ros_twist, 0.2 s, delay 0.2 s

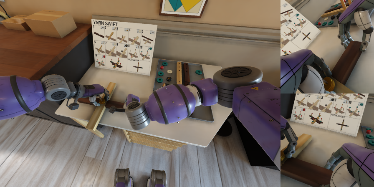R 436 91 23, 8 42 -91, 98 -18 0, 35, tips 15 23 124, 20 72 125, 4 73 125, -12 69 121. L 457 219 40, -1 0 -100, -77 64 1, 34, tips 15 -22 124, 24 -72 125, 6 -71 125, -10 -40 66. Base. Head 2 54. Camera 185 2 499, 58 2 -81, 3 -100 0

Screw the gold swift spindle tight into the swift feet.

right_twist: {linear: {x: 0.000, y: 0.000, z: 0.000}, angular: {x: 0.00, y: 0.00, z: 0.00}}
right_gripper: {position: 0.020}
right_thumb: {thumb_x: 0.000, thumb_y: 0.000, thumb_z: 0.000}
right_index: {index_x: 0.000, index_y: 0.000, index_z: 0.000}
right_middle: {middle_x: 0.000, middle_y: 0.000, middle_z: 0.000}
right_ring: {ring_x: -0.002, ring_y: 0.005, ring_z: 0.003}
left_twist: {linear: {x: 0.003, y: -0.001, z: 0.004}, angular: {x: -0.01, y: 0.01, z: 0.12}}
left_gripper: {position: 0.009}
left_thumb: {thumb_x: 0.004, thumb_y: -0.031, thumb_z: -0.022}
left_index: {index_x: -0.008, index_y: -0.011, index_z: -0.008}
left_middle: {middle_x: -0.004, middle_y: -0.011, middle_z: -0.013}
left_ring: {ring_x: 0.001, ring_y: -0.001, ring_z: -0.006}
cmd_vel: {linear: {x: 0.000, y: 0.000}, angular: {z: 0.00}}
head: {pan: 0.00, tilt: 0.00}
